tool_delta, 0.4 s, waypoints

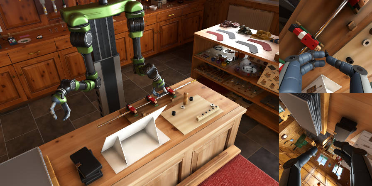R -509 821 947, 16 55 -82, 61 60 52, 41, tips 0 -30 145, 12 29 147, -12 29 147. L 92 988 1335, 2 100 -3, 96 -2 -29, 1, tips 0 10 129, 12 -10 131, -12 -7 129. Base. Camera 1967, -3 58 81, 100 6 0

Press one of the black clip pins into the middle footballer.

R500500500t500500501i500500501m500500501 L520434500502502497499t500498499i500503499m500500500 B500500500
